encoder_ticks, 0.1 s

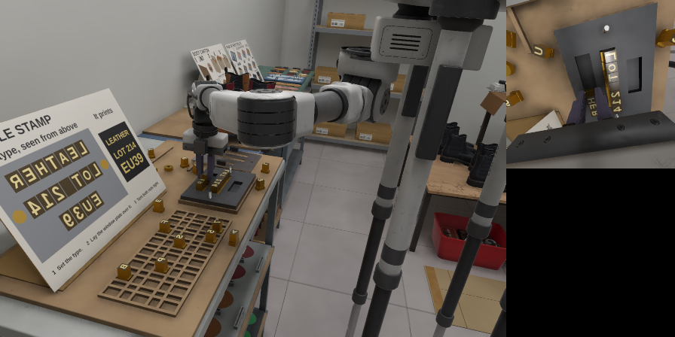R joints -70 93 97 128 91 83 31, 615 44 60, 0 0 -100, -100 -2 0, 17. Torso joints 682. Base. Camera 268 891 502, 22 -88 -42, -96 -27 6
1248,3109,3147,3505,3086,2990,2404,17,682,0,0,2048

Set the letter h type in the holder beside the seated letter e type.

1249,3108,3149,3501,3088,2989,2407,0,682,0,0,2048
